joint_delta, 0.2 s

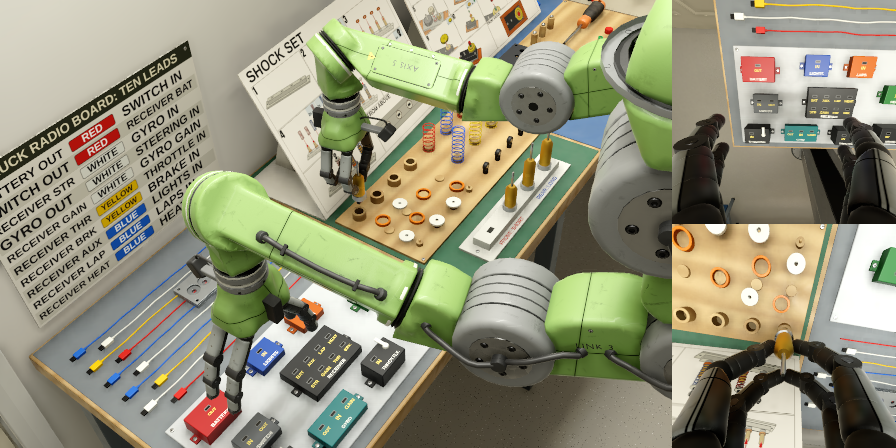R joints -12 37 18 42 140 119 50, 639 -84 84, 1 0 -100, -19 98 0, 14, tips 19 -15 146, 18 16 146, -18 6 143, -18 -6 143. L joints 16 -20 81 50 124 143 -162, 472 311 151, 0 0 -100, 0 -100 0, 126, tips 18 74 147, 18 -74 147, -18 -74 147, -18 74 147. Torso joints 809. Base. Camera 3 664 910, 49 -54 -69, -79 -61 -8

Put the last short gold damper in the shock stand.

R505389600576436606431486t500512495i500484494m500494496r500507497 L500498501501500500500500 B500500500
